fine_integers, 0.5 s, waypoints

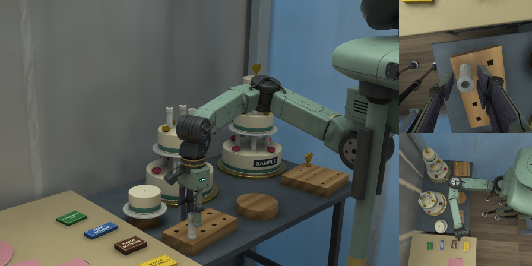R 430 417 99, -1 0 -100, 100 9 -1, 38. Base. Camera -648 1083 727, 81 -51 -30, -53 -85 2
43030,41735,9943,-21198,-23102,39,3831,0,0,0

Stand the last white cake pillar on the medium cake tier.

43033,41741,9968,-21249,-23139,-37,2229,-29,-31,3
